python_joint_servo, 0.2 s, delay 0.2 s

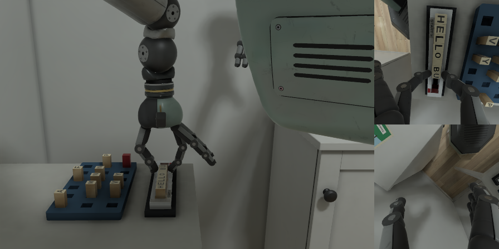R joints -8 122 7 113 -75 28 31, 412 -477 246, 0 0 -100, 0 100 0, 126, tips 0 -75 145, 23 74 147, 0 74 147, -23 74 147. L joints 99 -4 -111 94 -69 11 47, 421 -79 50, -6 2 -100, 77 64 -3, 19, tips 0 19 146, 23 -103 128, 0 -18 148, -23 -103 129. Torso joints 703. Base. Camera -24 403 325, 59 -76 -27, -78 -62 1
right.servo_j([-0.132, 2.133, 0.118, 1.969, -1.301, 0.494, 0.538])
right.gripper.move(0.126)
right.move_thumb(0.000, -0.075, 0.145)
right.move_index(0.023, 0.074, 0.147)
right.move_middle(0.000, 0.074, 0.147)
right.move_ring(-0.023, 0.074, 0.147)
left.servo_j([1.726, -0.066, -1.931, 1.645, -1.200, 0.184, 0.824])
left.gripper.move(0.019)
left.move_thumb(0.000, 0.019, 0.146)
left.move_index(0.023, -0.103, 0.128)
left.move_middle(0.000, -0.018, 0.148)
left.move_ring(-0.023, -0.103, 0.129)
torso.move(0.703)
base.move(0.000, 0.000, 0.000)

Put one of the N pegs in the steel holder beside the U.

right.servo_j([-0.133, 2.133, 0.119, 1.969, -1.301, 0.494, 0.539])
left.servo_j([1.762, -0.020, -1.907, 1.667, -1.215, 0.210, 0.800])
left.gripper.move(0.026)
left.move_thumb(0.000, 0.023, 0.145)
left.move_index(0.023, -0.102, 0.129)
left.move_middle(0.000, -0.020, 0.146)
left.move_ring(-0.023, -0.104, 0.129)
